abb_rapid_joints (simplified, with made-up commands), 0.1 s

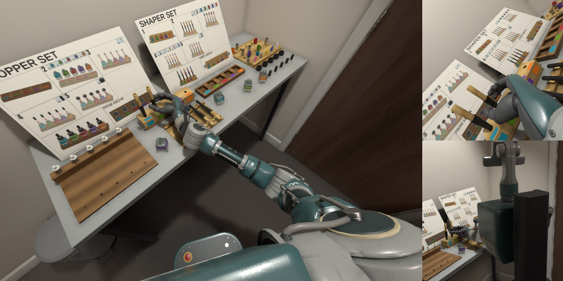R joints 26 21 -46 98 -29 -27 149, 629 69 87, 50 87 -5, 87 -50 -1, 28, tips 15 25 125, 24 68 126, 7 68 125, -10 42 63, -22 41 57. Torso joints 644. Base. Camera 121 -20 533, 53 -14 -83, -25 -97 0
MoveAbsJ [25.9,20.6,-46.1,97.7,-29.0,-26.9,148.7], v10, fine, tool0;
g_MoveTo 27.9;
Set_thumb [15.2,25.2,124.6];
Set_index [23.7,68.4,125.9];
Set_middle [6.9,67.9,125.4];
Set_ring [-9.8,41.7,63.5];
Set_little [-22.1,40.9,56.9];
Set_torso [644.2];
Set_base [0.0,0.0,0.0];

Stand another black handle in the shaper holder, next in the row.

MoveAbsJ [25.7,20.8,-46.0,98.0,-29.0,-26.8,148.8], v20, fine, tool0;
g_MoveTo 27.3;
Set_thumb [15.7,25.1,124.6];
Set_index [23.6,68.0,125.9];
Set_middle [5.9,67.8,125.4];
Set_ring [-9.9,40.8,64.7];
Set_little [-22.1,39.9,58.2];
Set_base [0.1,-0.1,0.0];
